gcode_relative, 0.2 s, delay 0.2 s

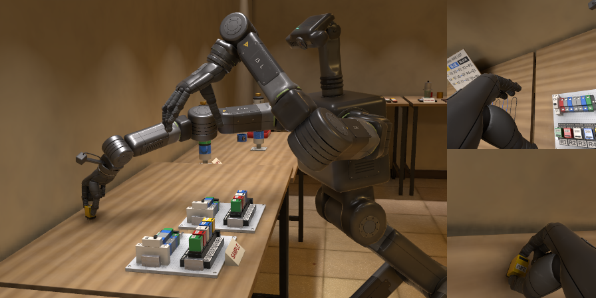R 741 -184 31, 16 9 -98, 46 -89 0, 14, tips 15 25 124, 15 62 125, 7 44 67, -10 41 59, -21 40 54. L 486 234 337, 0 0 -100, -100 0 0, 96, tips 15 12 123, 21 -106 124, 4 -106 125, -13 -107 122, -28 -104 102. Base. Camera 688 1307 502, -24 -95 -20, -97 25 -3

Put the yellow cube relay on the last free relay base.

T1 G91 G1 X-4.5 Y1.2 Z30.0 A-0.1 B0.1 C3.0 S0.5
T1 M100 (middle) 0.0 0.1 -1.4
T1 M100 (ring) -0.5 0.8 -1.5
